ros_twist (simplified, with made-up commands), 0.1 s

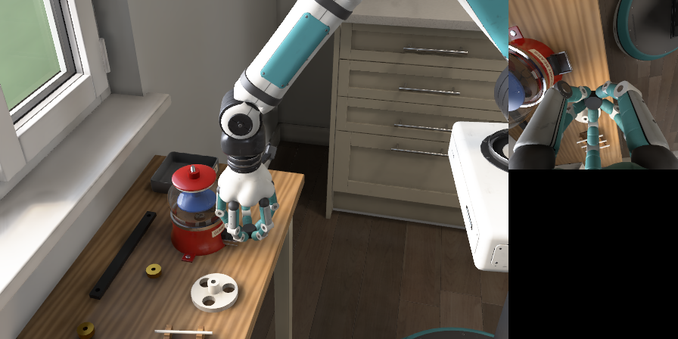R 537 56 92, -1 0 -100, -27 96 0, 23, tips 0 -20 146, 19 -6 145, 11 16 145, -11 15 145, -18 -6 145. Base. Camera 384 862 801, 14 -81 -57, -99 -14 -4

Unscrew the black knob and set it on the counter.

twist: {linear: {x: -0.007, y: 0.005, z: -0.148}, angular: {x: -0.01, y: -0.03, z: -0.67}}
gripper: {position: 0.008}
thumb: {thumb_x: 0.000, thumb_y: 0.000, thumb_z: 0.000}
index: {index_x: 0.000, index_y: 0.000, index_z: 0.000}
middle: {middle_x: 0.000, middle_y: 0.000, middle_z: 0.000}
ring: {ring_x: 0.000, ring_y: 0.000, ring_z: 0.000}
little: {little_x: 0.000, little_y: 0.000, little_z: 0.000}
cmd_vel: {linear: {x: 0.000, y: 0.000}, angular: {z: 0.00}}
